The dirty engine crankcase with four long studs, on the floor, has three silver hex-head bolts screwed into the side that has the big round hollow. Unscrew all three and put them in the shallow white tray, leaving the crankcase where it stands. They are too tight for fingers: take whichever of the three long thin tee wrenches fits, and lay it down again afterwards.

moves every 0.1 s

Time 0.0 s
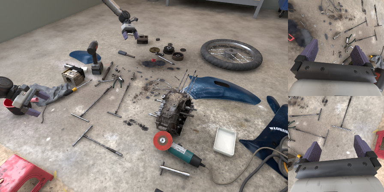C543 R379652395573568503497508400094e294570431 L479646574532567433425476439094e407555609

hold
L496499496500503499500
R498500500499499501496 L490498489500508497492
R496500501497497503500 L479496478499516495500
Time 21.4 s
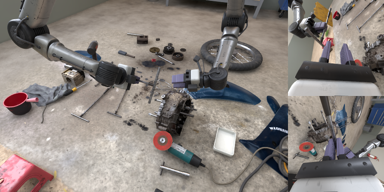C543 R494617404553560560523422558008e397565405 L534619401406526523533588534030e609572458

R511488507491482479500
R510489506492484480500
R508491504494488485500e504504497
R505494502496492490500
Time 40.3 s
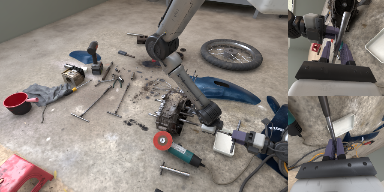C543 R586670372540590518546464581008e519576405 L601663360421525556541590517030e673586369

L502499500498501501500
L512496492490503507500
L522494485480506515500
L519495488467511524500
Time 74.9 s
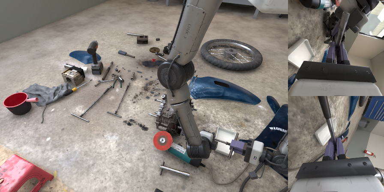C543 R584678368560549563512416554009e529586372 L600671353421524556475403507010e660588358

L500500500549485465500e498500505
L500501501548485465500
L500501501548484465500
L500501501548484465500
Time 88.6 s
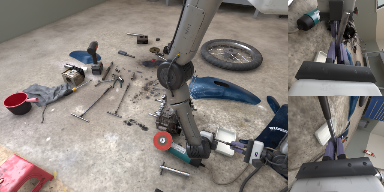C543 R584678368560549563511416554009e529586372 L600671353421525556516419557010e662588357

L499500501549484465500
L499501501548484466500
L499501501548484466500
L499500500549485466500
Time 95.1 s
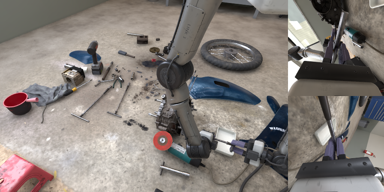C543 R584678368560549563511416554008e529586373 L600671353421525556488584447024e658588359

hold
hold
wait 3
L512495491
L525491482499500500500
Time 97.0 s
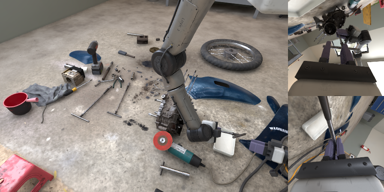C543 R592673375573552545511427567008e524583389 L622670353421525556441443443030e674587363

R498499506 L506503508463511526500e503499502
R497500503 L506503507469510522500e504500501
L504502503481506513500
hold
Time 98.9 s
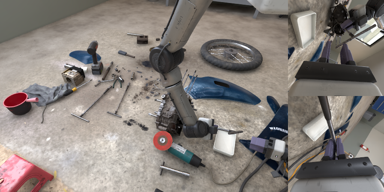C543 R590673378574552543510428569008e523582391 L624671356421525556468405498030e676587364

L498501501488503508500
R499501503 L497501502488503508500
R499501503 L496500504489504508500
R500501502 L497500503489504508500
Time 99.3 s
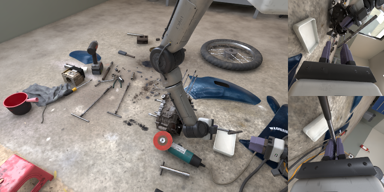C543 R590674379574552543510428569008e523582391 L623672357421525556480403515030e676587364

R500501501 L498501502488504508500
R500502502500500500500 L499501502488504508500
R501504502501499502500 L498501502489504508500
R503507503502498504500 L497501502489503508500
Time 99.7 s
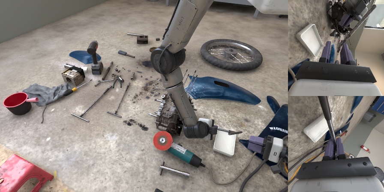C543 R590675379572553544511428568008e524582390 L622672357421525556493406533030e675587364

R504510503503497506500 L497501502488503508500
R505512503504497507500 L497500503488504508500
R505513504504497508500 L498500503489504508500
R504511503504497507500 L498501502489504508500
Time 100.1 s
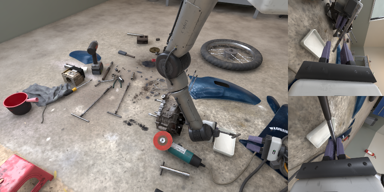C543 R592680380564557551516425564008e529585386 L621672358421525556506413548030e675587364

R502509503503497506500 L498501501489503508500
R501506502502498504500 L497500502489503508500
R500503502501499503500 L497500502492503506500
R499501501 L497501502495502504500
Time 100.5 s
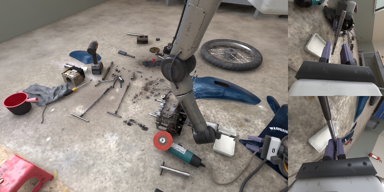C543 R594683381558560555519424562008e533586383 L621672359421525556518422560030e675587363

L498500500497501502500
hold
L500500501
hold
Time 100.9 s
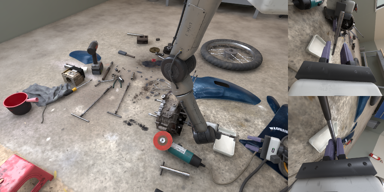C543 R594683381558560555520424562008e533586383 L621672359421525556520424562030e675587363

L498501501
L493502505
L486503510e488500505
L480504515e483500505
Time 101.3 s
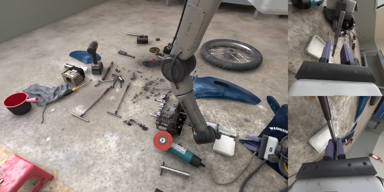C543 R594683380558560555520424562008e533586383 L618673360421525556520424562030e672587364

L476506517e482499501
L480506514e485499497
L486504509500500499470e489500499
L493502505e495499501
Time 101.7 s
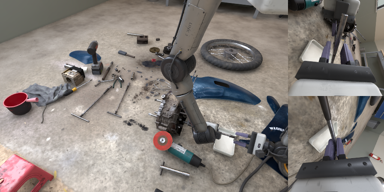C543 R594683380559560555520424562008e533586383 L610675366421525556519424562030e666587364

Le499500501
L499500501
hold
hold
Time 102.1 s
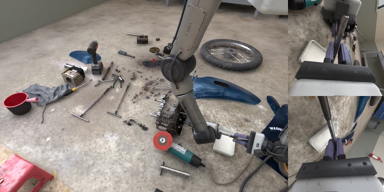C543 R594683381558560555520424562008e533586383 L610675366421526556519424562012e666587364

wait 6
L499500502
hold
hold
hold
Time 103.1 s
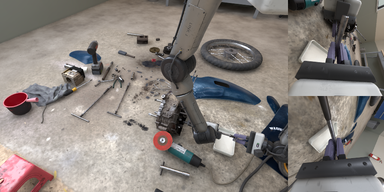C543 R594683381558560555519424562008e533586383 L610675366421526556519424562010e665587364

L498500501507497495500
L498500501515495490500
L498500501519494487500
L498499501520494486500
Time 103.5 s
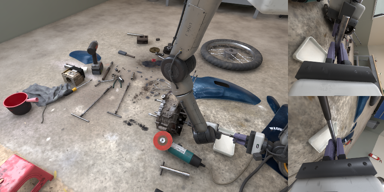C543 R594683381559560555519424562009e533586383 L610675366421526556507414550012e665587364

L499500502522493485500
L500500503523492484500
L499500503525491483500
L499500503528491481500
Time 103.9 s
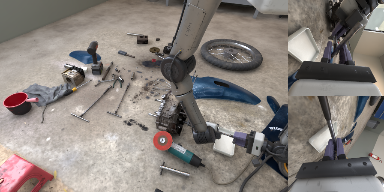C543 R594683380559560555519424562008e533586383 L610675366421526555484404523027e666587364

L500500503535489476500
L500500503543486471500
L500500503547485468500e495499501
L500500503546485469500
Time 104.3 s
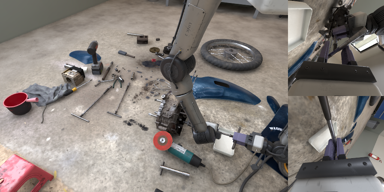C543 R593683380559560555519424562009e533586383 L610676366421526555455414477036e665587364

L499500502535489476500
L498500500520494486500
hold
L499500500
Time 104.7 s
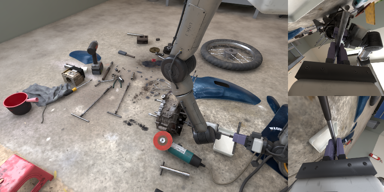C543 R593683380558560555520424562008e533586383 L610675366421526556440447440010e664587364

hold
R499499501 L499500501505498497500
L499500501520494486500
L499500501533489477500
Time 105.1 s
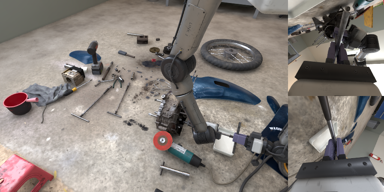C543 R593683380558560555520424562009e533586383 L610675366421526556439460432010e664587364

L499500501539487473500
L499500501540487472500
L499500500540487472500
L499500501540487472500
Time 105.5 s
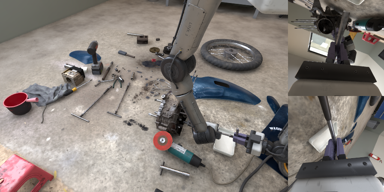C543 R593683380558560555519424562009e533586383 L610675366421525556451529417010e664587364

L499500501540488472500e495500502
L499500501536489475520
L499500501521494485500
L499500501507498495500
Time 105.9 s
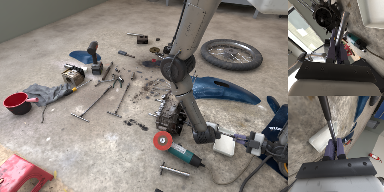C543 R593683380559560555519424562009e533586383 L610675366421525556480575437010e663587365

hold
hold
hold
L503499498497501502500
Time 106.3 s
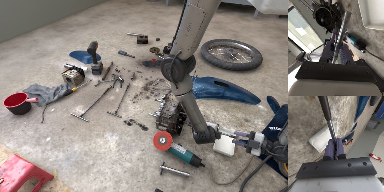C543 R593683380558560555520424562008e533586383 L610675366421525556481576438030e663587365

L515495490488504508500
L522493485477507516500
L517495490465511525500
R499500501 L505499498456514531500
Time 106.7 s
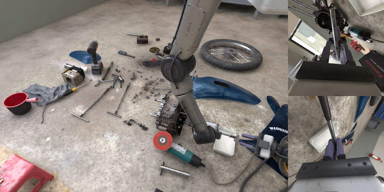C543 R594683380558560555520424562008e533586383 L617673362421526556460547421030e669587366

L498500501452516534500
L497500500452516534500e500500499
L499500500451516534500
L500500501452515534500
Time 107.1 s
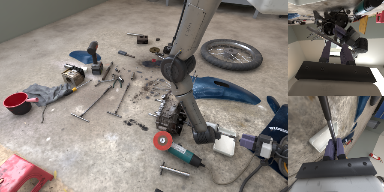C543 R593683380558560555520424562008e533586383 L616673362421526556438463430030e670587366

L500500501452515534500
L500500500451516534500
L499500500451516534500e500500499
L499500501452516534500
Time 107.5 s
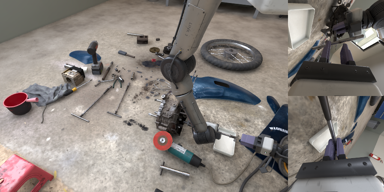C543 R593683380558560555520424562008e533586383 L616673362421526556463407491030e671587365

L499500501452515534500
L496501503455515532500
L485505511463512526500
L476507516474508518470
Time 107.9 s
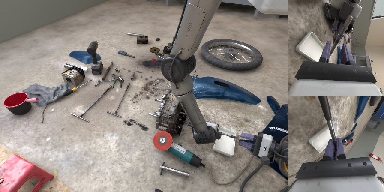C543 R594683380558560555520424562008e533586383 L614674363421526556510416553030e670587364

R499499500500501499500 L481505512487504510500
hold
hold
R500500502
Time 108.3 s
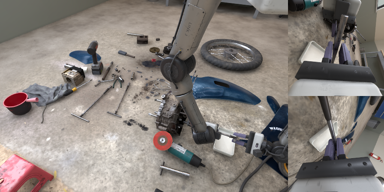C543 R593683380559560555520424562008e533586383 L609675366421525556519424562017e666587363

hold
hold
hold
hold
hold
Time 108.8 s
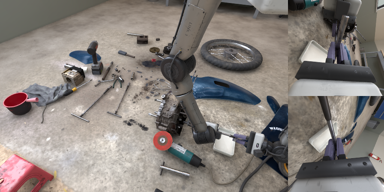C543 R593683380558560555519424562008e533586383 L610675366421525556519424562010e666587363

L500500501519494486500
L500500501539487472500
L500500501548485466500e497499504
L499499501548485466500
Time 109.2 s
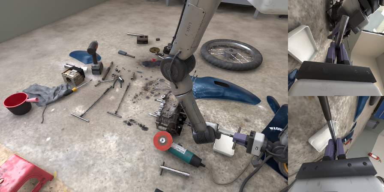C543 R593682380559559555519424562009e533586383 L610676366421526556478403513010e665587363

L499499501549484466500
L499499501549484466500
L499499501548484466500
L499499500548484466500
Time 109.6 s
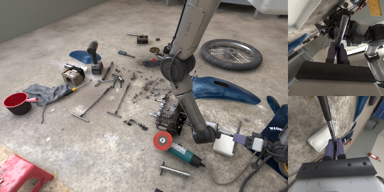C543 R594682381559559555518424563009e533586383 L610676366421526556441441445010e665587363

L499499501549484466500e496499503
L499499500549484466500
L499499501548484466500
L499500501548484465500
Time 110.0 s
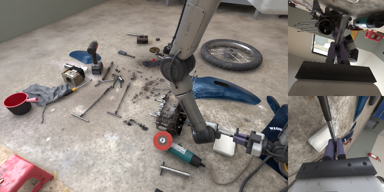C543 R593682381559559555518424562009e533586383 L610675366421525556449523417010e664587364

L500500501549484465500
L500500501546486468520
L499500501529491480500
L499500501511497492500
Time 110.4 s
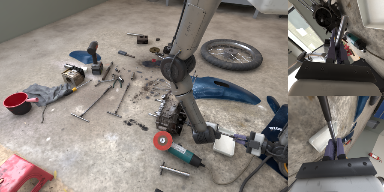C543 R593683380559560555519424562009e533586383 L610675366421525556481576438010e663587364

hold
hold
hold
L500500500
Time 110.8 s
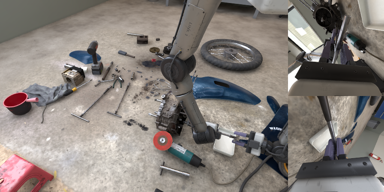C543 R593683380559560555520424562008e533586383 L610675367421526556481576438030e663587364

hold
L502499499498500501500
L512496491490503507500
L522493485479507514500e516499505
L518495488467511523500e512499503
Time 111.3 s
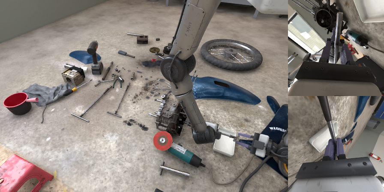C543 R593683380559560555520424562008e533586383 L614674363421526556470563429030e667587366

L507498496457514530500e506500500
L499500500453515534500e503500498
L498500501452515534500
L500500500452516534500
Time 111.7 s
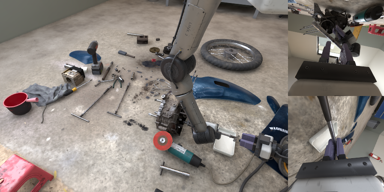C543 R593683380559560554520424562008e533586383 L616673362421526556440488421030e670587366

L501500500452516534500
L500500500452516534500
L499500501452515534500
L499500501451515534500e500500501
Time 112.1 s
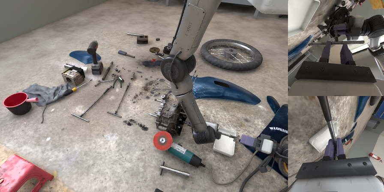C543 R593683380559560555520424562008e533586383 L616673362421526556452418470030e671587364

L500500500452515534500
L499500500452516534500
L498501501453515533500
L487504509461513527500
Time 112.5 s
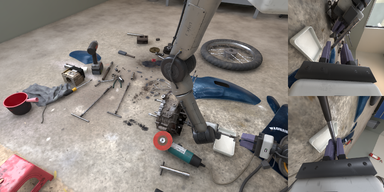C543 R593683380559560555520424562008e533586383 L616673362421526556492406532030e671587364

L478507516472509520470
L481505514485505511500
L492502506494502504500
hold
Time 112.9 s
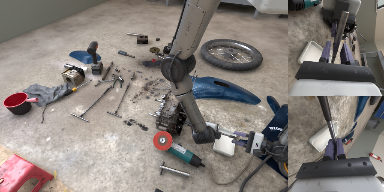C543 R593683380559560554520424562008e533586383 L609675367421525556520424562027e666587363

hold
hold
hold
hold
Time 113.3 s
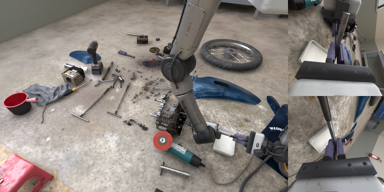C543 R593683381558560555519424562008e533586383 L610675366421526556519424562010e666587363

hold
hold
L500500501520493486500
L500500501540487472500e497500504
L499500500548484467500
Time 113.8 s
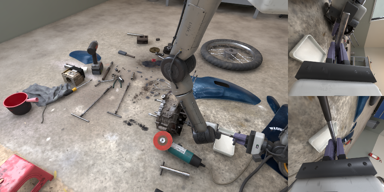C543 R593683380559559555519424562009e533586383 L610675366421526556498408539010e666587363

L499500500548484466500
L499499500548484466500
L499499501548484466500
L499500500548484466500
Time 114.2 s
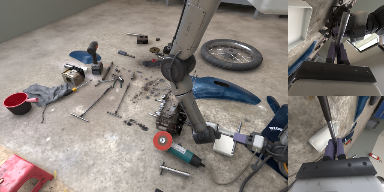C543 R593683380559560555519424562009e533586383 L610675366421526556451419468010e666587364

L499500500549484466500
L499500500549484466500e496499503
L499500500548484465500
L500500501548484466500
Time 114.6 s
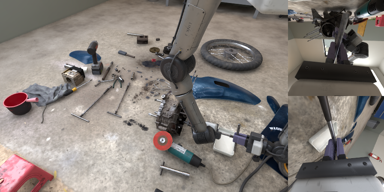C543 R593683380559560555519424562008e533586383 L610675366421525556440491420010e664587364

L500500501548484466500
L500500501549484465500
L499500500546486468520
R499501500 L500500500529491479500
